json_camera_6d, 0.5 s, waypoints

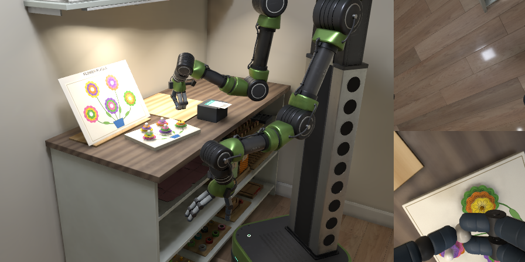R -84 -103 1905, -1 92 39, 47 35 -81, 3, tips 0 -10 129, 12 9 130, -12 10 130. L 40 276 1347, -35 87 35, 86 14 50, 126, tips 0 75 145, 12 -74 147, -12 -74 147. Base. Camera 1538, 1 -92 -39
{"right": {"position": [-0.084, -0.103, 1.905], "rotation": [0.881, -0.179, 0.438, 0.473, 0.351, -0.808], "gripper": 0.003, "thumb": [0.000, -0.010, 0.129], "index": [0.012, 0.009, 0.130], "middle": [-0.012, 0.010, 0.130]}, "left": {"position": [0.040, 0.276, 1.347], "rotation": [-0.381, -0.474, 0.794, 0.857, 0.141, 0.496], "gripper": 0.126, "thumb": [0.000, 0.075, 0.145], "index": [0.012, -0.074, 0.147], "middle": [-0.012, -0.074, 0.147]}, "base": [0.000, 0.000, 0.000]}

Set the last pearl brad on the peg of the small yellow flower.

{"right": {"position": [-0.080, -0.086, 1.880], "rotation": [0.883, -0.175, 0.436, 0.470, 0.348, -0.811], "gripper": 0.000, "thumb": [0.000, -0.007, 0.127], "index": [0.012, 0.007, 0.130], "middle": [-0.012, 0.007, 0.128]}, "left": {"position": [0.040, 0.276, 1.347], "rotation": [-0.379, -0.474, 0.795, 0.862, 0.130, 0.489], "gripper": 0.126, "thumb": [0.000, 0.075, 0.145], "index": [0.012, -0.074, 0.147], "middle": [-0.012, -0.074, 0.147]}, "base": [0.000, 0.000, 0.000]}
